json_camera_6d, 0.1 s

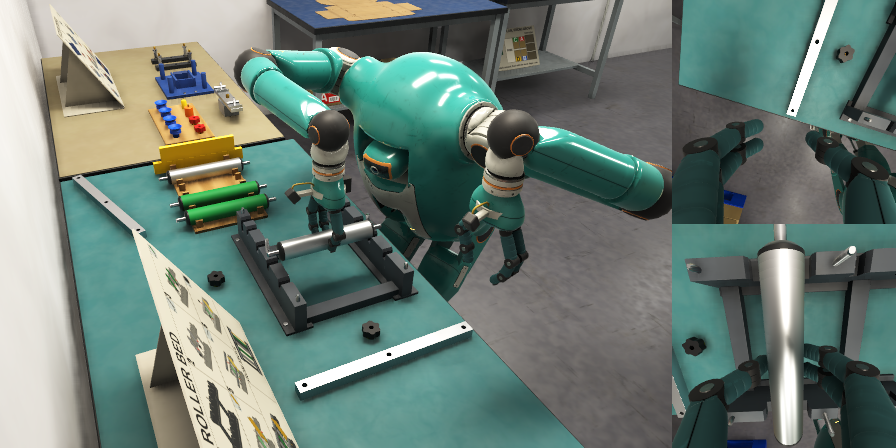R -18 30 1113, -2 82 56, -44 -52 73, 31, tips 0 -22 145, 12 25 146, -12 25 146. L 248 67 932, -3 83 56, -65 -44 62, 46, tips 0 33 146, 12 -30 147, -12 -30 147. Base. Camera 765, 2 -83 -56
{"right": {"position": [-0.018, 0.030, 1.113], "rotation": [-0.898, 0.230, -0.376, -0.440, -0.516, 0.735], "gripper": 0.031, "thumb": [0.000, -0.022, 0.145], "index": [0.012, 0.025, 0.146], "middle": [-0.012, 0.025, 0.146]}, "left": {"position": [0.248, 0.067, 0.932], "rotation": [-0.759, 0.346, -0.551, -0.650, -0.437, 0.622], "gripper": 0.046, "thumb": [0.000, 0.033, 0.146], "index": [0.012, -0.030, 0.147], "middle": [-0.012, -0.030, 0.147]}, "base": [0.000, 0.000, 0.000]}

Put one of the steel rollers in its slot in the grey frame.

{"right": {"position": [0.000, 0.050, 1.101], "rotation": [-0.894, 0.230, -0.385, -0.448, -0.508, 0.736], "gripper": 0.016, "thumb": [0.000, 0.007, 0.130], "index": [0.012, 0.000, 0.137], "middle": [-0.012, 0.000, 0.137]}, "left": {"position": [0.248, 0.067, 0.932], "rotation": [-0.759, 0.345, -0.551, -0.650, -0.438, 0.621], "gripper": 0.046, "thumb": [0.000, 0.032, 0.146], "index": [0.012, -0.031, 0.147], "middle": [-0.012, -0.031, 0.147]}, "base": [0.000, 0.000, 0.000]}
